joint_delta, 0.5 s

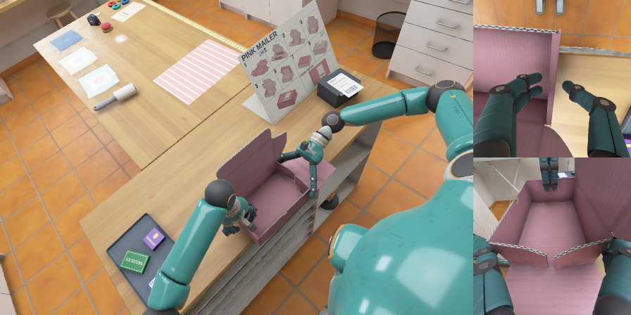R joints 54 69 -56 106 138 -41 9, 426 -94 881, 0 90 -43, 100 0 0, 126, tips 0 -89 137, 12 86 140, -12 82 142. L joints 76 53 -53 114 82 -96 -16, 426 120 901, 0 -9 -100, -1 100 -9, 31, tips 0 25 145, 12 -23 147, -12 -23 147. Torso joints 452. Base. Camera 126 224 1697, 51 -26 -82, -66 -73 -18

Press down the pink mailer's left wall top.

Rt500501500i500500500m500500500 L524514526504542478501501t500500500i500500500m500500500 B500500500
